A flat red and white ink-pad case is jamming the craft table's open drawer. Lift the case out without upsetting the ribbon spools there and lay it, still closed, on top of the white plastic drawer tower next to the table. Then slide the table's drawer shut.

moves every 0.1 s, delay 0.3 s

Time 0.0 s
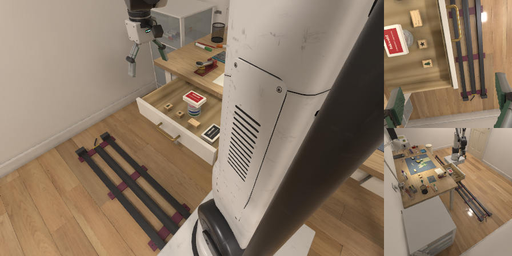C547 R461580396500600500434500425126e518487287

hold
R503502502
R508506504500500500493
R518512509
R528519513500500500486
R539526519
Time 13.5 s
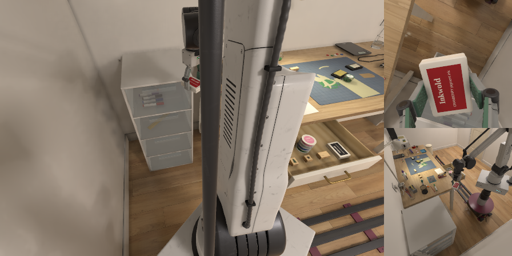C547 R498611420500600500430500429063e517493312

R458510558501521500500
R458511559501521501500
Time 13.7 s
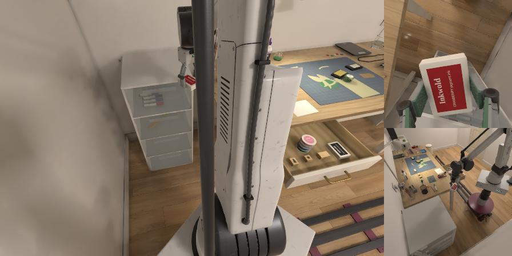C547 R493612427500600499424500436063e515496319

R458510558501521501500
R461510554501519501500
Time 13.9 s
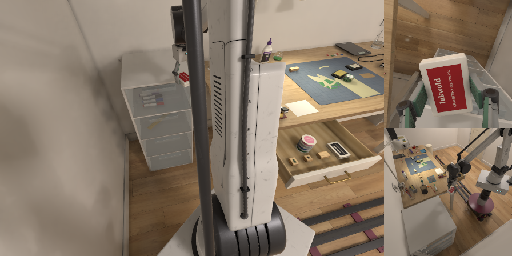C547 R486613436500600499417500445063e511500328

R465508548501517500500
R474507537501513500500
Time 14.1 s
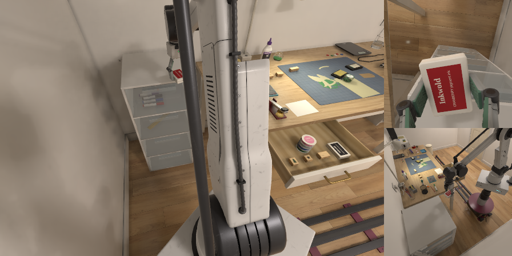C547 R480615446500600499411500455063e508505336

R481505527501510500500
R489502515
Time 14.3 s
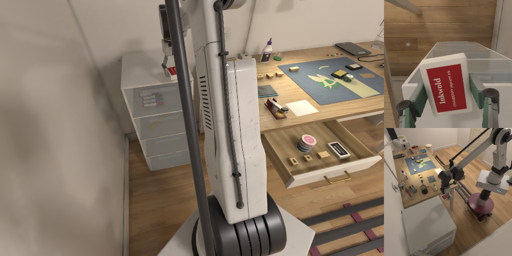C547 R473617454500600499406500465063e505511343

hold
hold
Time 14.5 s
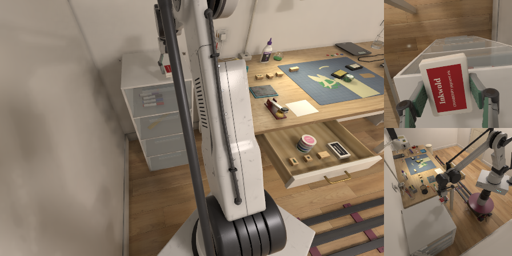C547 R469618460500600499404500472063e502514347

hold
hold
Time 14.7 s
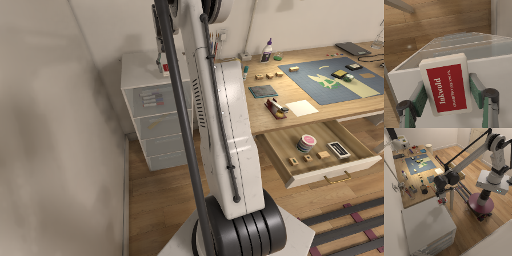C547 R467618463500600500403500475063e502516348

R499501506
R497502513
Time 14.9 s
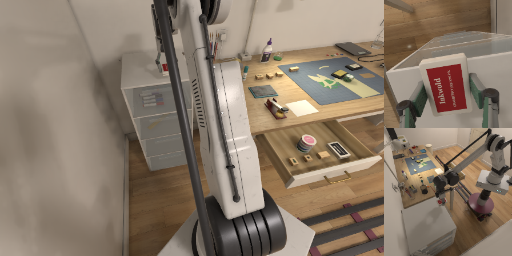C547 R467618463500600500403500476063e502516348

R495505524
R492506533
R490508544
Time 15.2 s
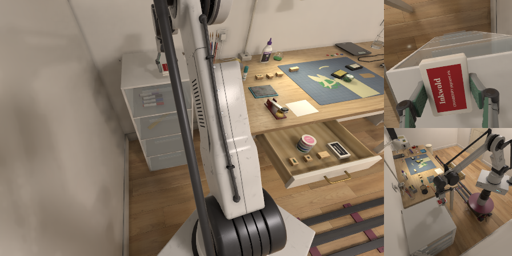C547 R466618464500600500403500476063e501517349

R488511551
R488517548
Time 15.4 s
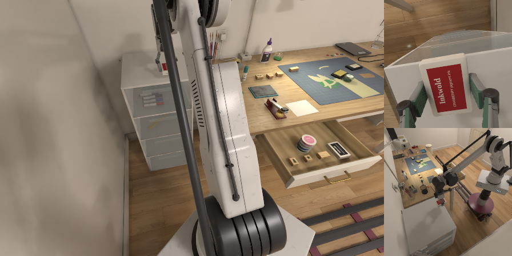C547 R465619468500600500403500476063e500521353

R490522539
R494525524
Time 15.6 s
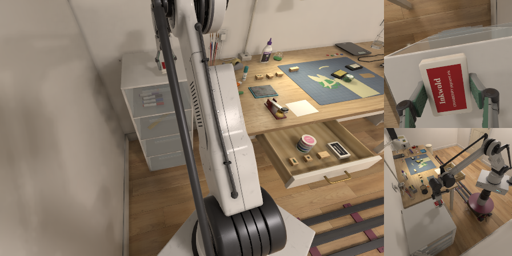C547 R464620475500600500403500476063e499528359

R497526512
R499522504
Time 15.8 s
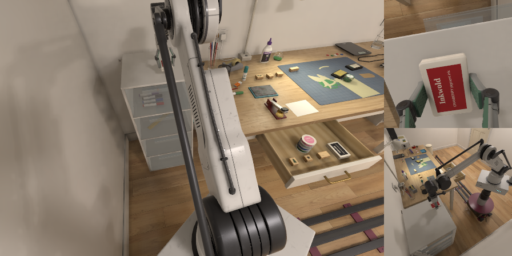C547 R462623483500600499403500476063e497536365

R500517501
R500510500
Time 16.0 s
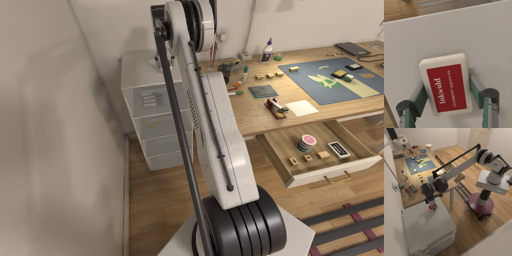C547 R461627487500600500403500476063e496540367

hold
hold
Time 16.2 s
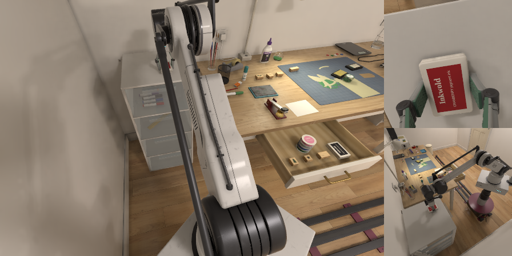C547 R461631487500600500403500476063e496541368

hold
R500502500500500500523
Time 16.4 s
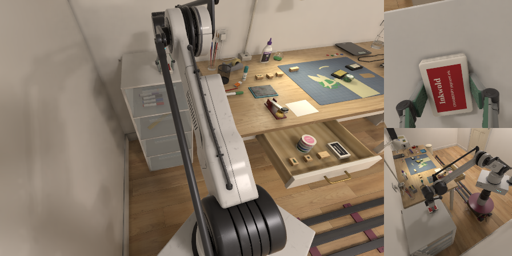C547 R461632487500600500403500476063e496541368

hold
hold
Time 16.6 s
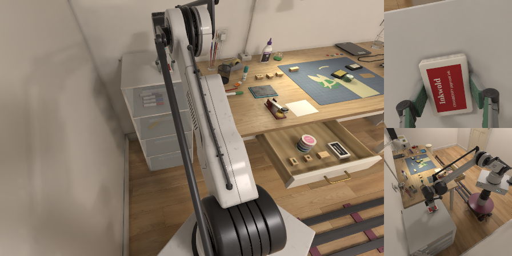C547 R461632487500600500403500476063e496541368

hold
hold
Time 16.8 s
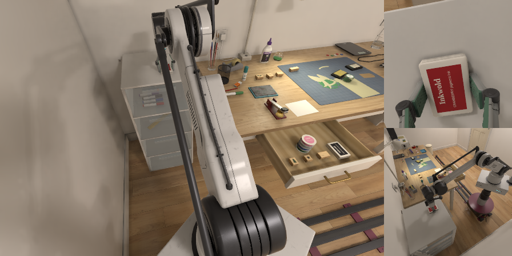C547 R461633487500600500403500476075e496541368

hold
hold
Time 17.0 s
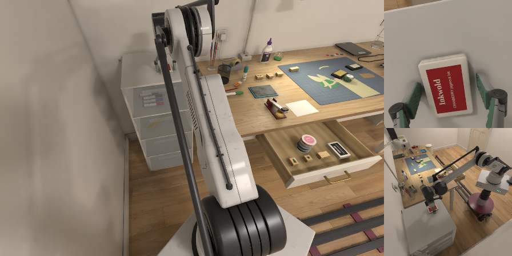C547 R461633487500600500403500476086e496541368

hold
R500493500
R500484500
R502470498
R507459494
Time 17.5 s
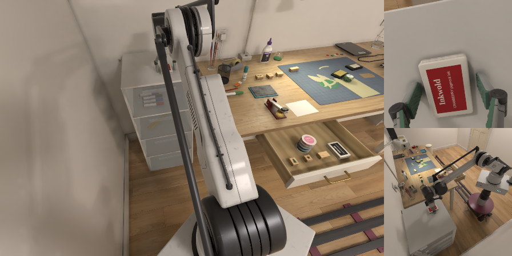C547 R461633487500600500403500476086e496541368

R520459483501500500500
R535466472503500501500
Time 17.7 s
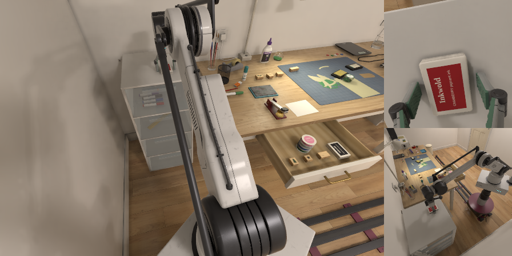C547 R461630487500600500403500476086e496540367

R547482461504500501500
R554496456505500501500
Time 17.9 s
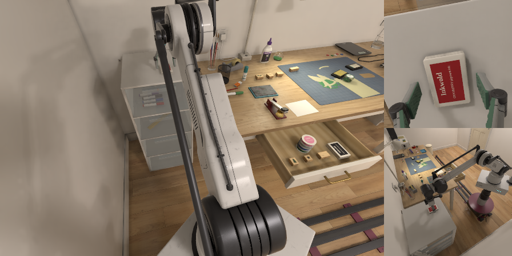C547 R462623486500600500403500476086e498535365

R556506454505500501500
R557510453504500501500
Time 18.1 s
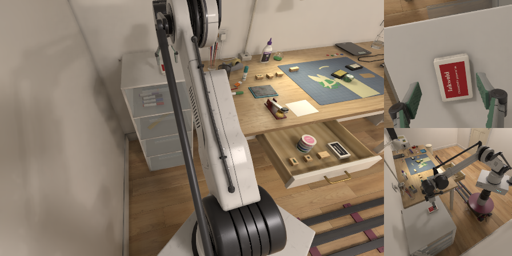C547 R468618482500600502403500476086e502526358

R557510453504500501500
R557511453504500501500
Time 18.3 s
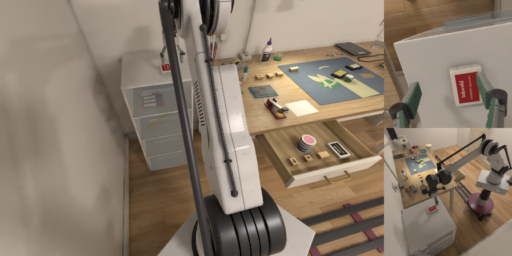C547 R476618475499600505403500476086e507517351

R557511452504500501500
R557511452504500501500
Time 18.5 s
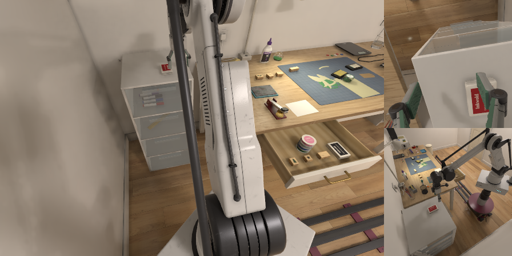C547 R486619467498600508403500476086e511511345

R558511453504500501500
R557511453504500501493
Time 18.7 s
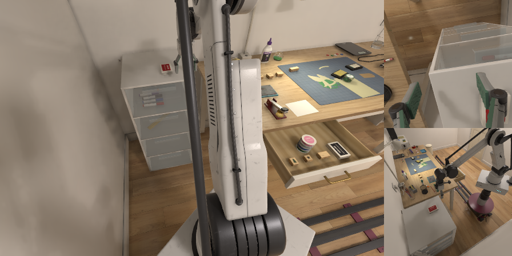C547 R495621460497599511403500476086e515506339

R557511453505500500500
R557511453505501500489
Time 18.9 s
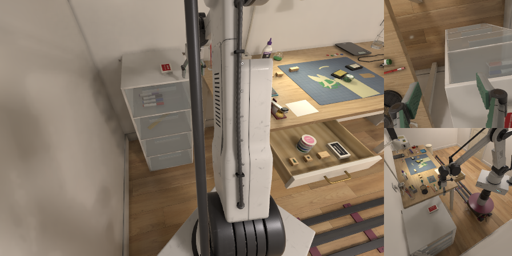C547 R504623452496599513403499476086e519502333

R557511453505501500500
R557511453504500501496
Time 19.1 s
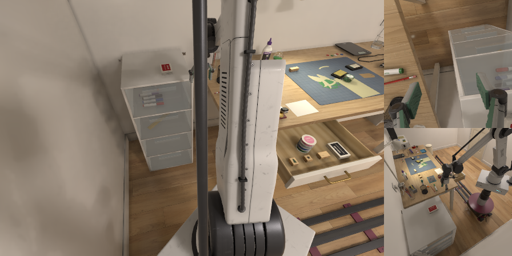C547 R514625445495599516403499475082e522499327

R557511453504500501500
R557511453504500501496
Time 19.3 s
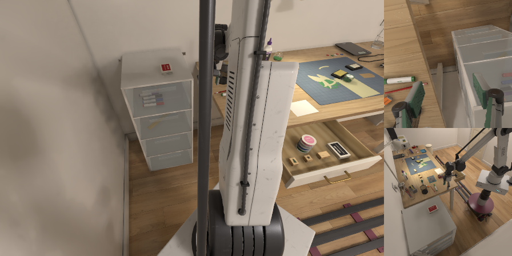C547 R523626437495598519403500476075e525496322

R557511453504500501500
R557511453504500500496
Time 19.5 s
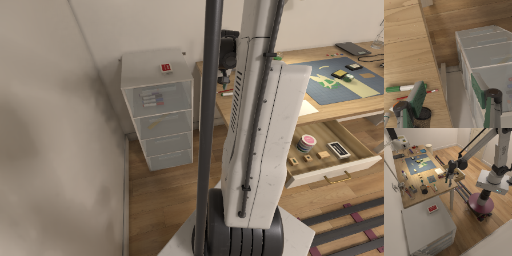C547 R533628430494597522403500476070e528494317

R557511453504500500500
R557511453505500500496
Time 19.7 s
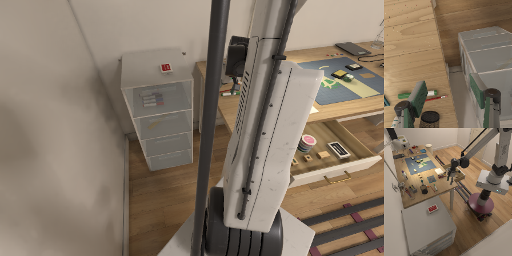C547 R542630422493597524403499476066e531493313

R557511452505500501500
R557511452505500501496
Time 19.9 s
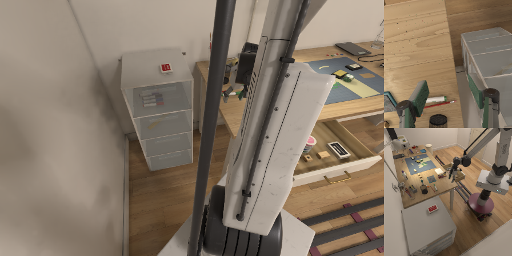C547 R551632415493596527403499476062e533492309

R557511453504500501500
R557511453504501500496
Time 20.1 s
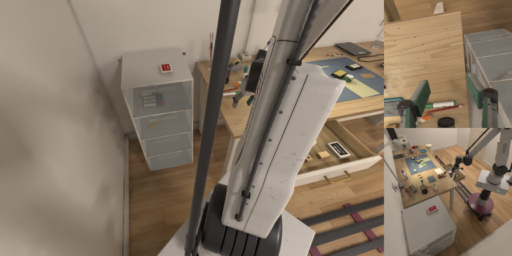C547 R561634407492595530403500476058e536491307

R557511453504501500500
R557511453504501500496
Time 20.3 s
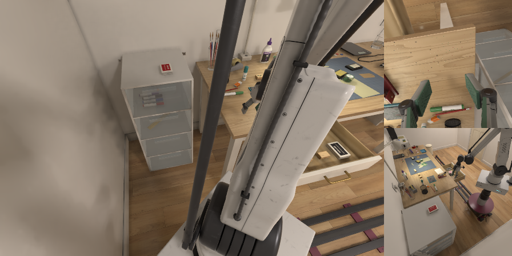C547 R570635399491594533403499475054e539491305

R557511454504500501500
R557511454504500501496
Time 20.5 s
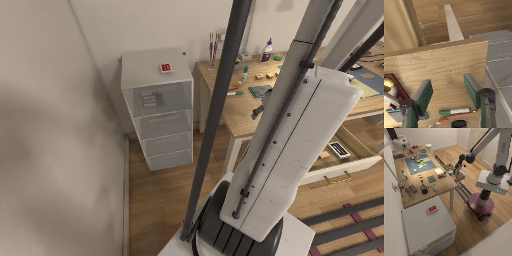C547 R580637392491593535403500476050e543491303

R557511453504500501500
R557511453504500500496
